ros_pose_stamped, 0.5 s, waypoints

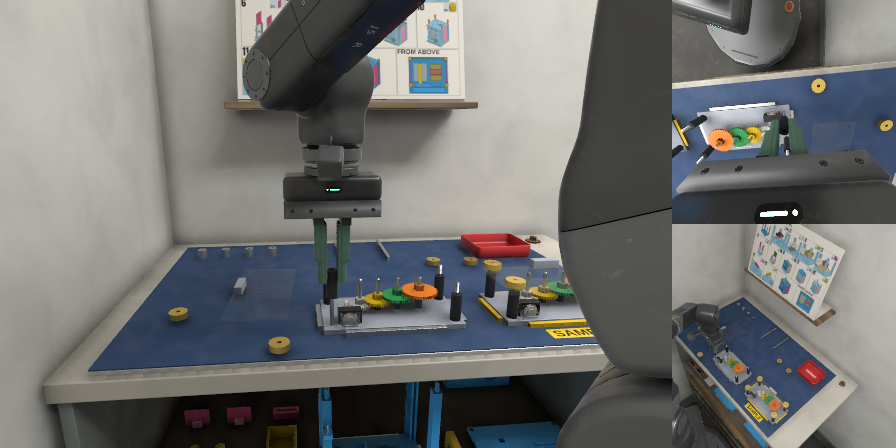R 299 272 889, 0 0 -100, -34 94 0, 12. Base. Camera -165 143 1074, 94 25 -25, 26 -97 0
pose: {position: {x: 0.2991, y: 0.2716, z: 0.8886}, orientation: {x: 0.172, y: -0.985, z: 0.000, w: 0.002}}
gripper: {position: 0.0124}
base: {forward: 0.0000, left: 0.0000, turn_left: 0.000}

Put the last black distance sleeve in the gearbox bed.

pose: {position: {x: 0.2998, y: 0.2714, z: 0.8500}, orientation: {x: 0.172, y: -0.985, z: -0.001, w: 0.002}}
gripper: {position: 0.0000}
